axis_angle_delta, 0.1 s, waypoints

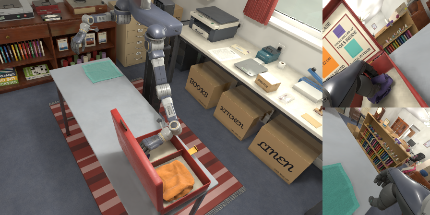R 386 -296 157, 7 4 -100, 86 50 9, 40, tips 15 19 124, 21 74 125, 4 75 125, -13 75 122, -28 77 109. L 402 650 39, 45 -2 -89, -89 5 -45, 9, tips 14 -36 123, 21 -60 126, 4 -61 125, -13 -55 122, -28 -57 109. Base. Camera 862 1267 1120, -49 -55 -68, -82 56 13

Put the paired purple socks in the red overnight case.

right position: 0.0 0.0 0.0; rotation: -0.03 0.02 1.00 0.9; gripper: 4.0; thumb: 0.0 0.0 0.0; index: 0.0 0.2 0.0; middle: 0.0 0.1 0.0; ring: 0.0 0.1 0.0; little: 0.0 0.0 0.0
left position: 0.0 0.0 0.1; gripper: 1.8; thumb: 0.1 0.6 0.1; index: 0.0 -0.4 0.0; middle: 0.0 -0.3 0.0; ring: 0.1 -0.9 -0.1; little: -0.1 -0.9 0.0
base: 0.0 -0.1 0.0
